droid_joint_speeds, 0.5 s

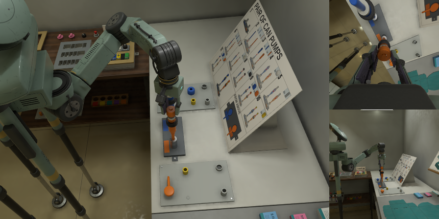R joints -42 111 66 109 -118 -104 -131, 611 -130 256, 0 0 -100, 82 -57 0, 34. Torso joints 621. Base. Camera 505 -793 1053, 8 64 -77, 98 -20 -7

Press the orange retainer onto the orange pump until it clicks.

[-0.02, -0.02, 0.04, 0.05, 0.03, 0.04, -0.01, 0.83, 0.000, 0.000, 0.000, 0.000]
